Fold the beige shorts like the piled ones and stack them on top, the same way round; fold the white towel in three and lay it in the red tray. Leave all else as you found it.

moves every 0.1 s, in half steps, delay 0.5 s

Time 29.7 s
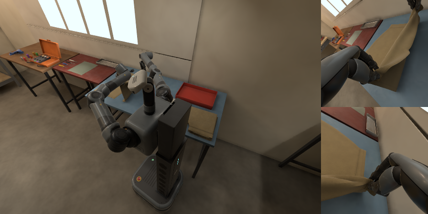C544 R449713613500600501436500577000t517531623i524548624m506547624r487548621e487667509 L413692514500600500554500416000t517459624i525441625m506443625r487447621e403646404

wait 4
Re508500501
Re508500501
Re508500501
Re508500501
Re508500501
Re508500501
Re508500501
Re508500501
Re508500501
Re510500502
Re514500504
Re517504505
Re522506505
R503498499e509502504
Re502500501
Re500498500
Re500498500
Re500498500
Re500500500
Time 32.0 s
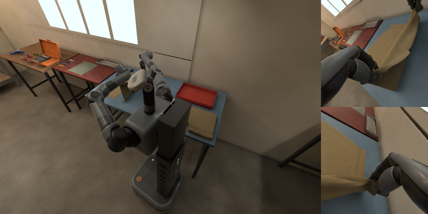C544 R449713613501600501436500577000t517531623i524548624m506547625r487548621e489667509 L413691514500600500554500416000t517459624i525441625m506443625r487447621e402645404

Re500498500
Re500498500
Re500498500
Re500498500
Re500498500
Re500498500
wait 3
B502500500
B512500500
B527500500
B539500500
B543500501
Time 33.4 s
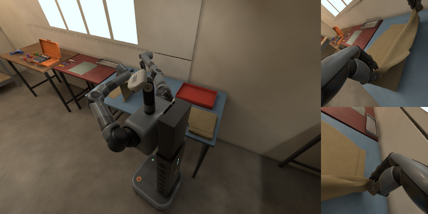C544 R449713613500600501436500577000t517531623i524548624m506547625r487548621e489667509 L413692514500600500554500416000t517459624i525441625m506443625r487447621e402645404

B540500501
B528500500
B512500499
hold
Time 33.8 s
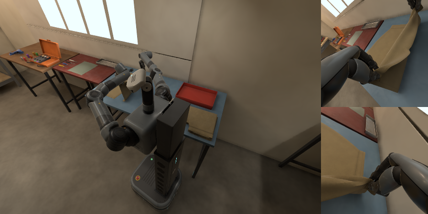C544 R446712615500600501436499577000t517531623i524548624m506547625r487548621e485667512 L410691516499600501554501416000t517459624i525441625m506443625r487447621e398645407

hold
hold
hold
hold
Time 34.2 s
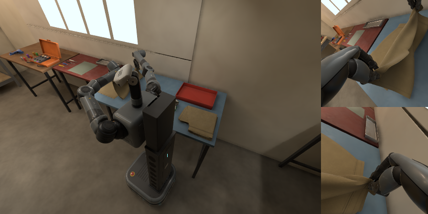C544 R429714626501600500436500577000t517531623i524548624m506547625r487548621e470667521 L393692527501600500554499416000t517459624i525441625m506443625r487447621e384645416

hold
hold
hold
hold
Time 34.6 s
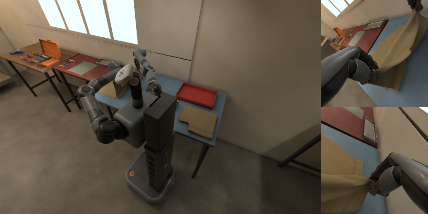C544 R432712625500600501437499577000t517531623i524548624m506547625r487548621e471667522 L396691525499600500554501416000t517459624i525441625m506443625r487447621e384645416

hold
hold
hold
hold
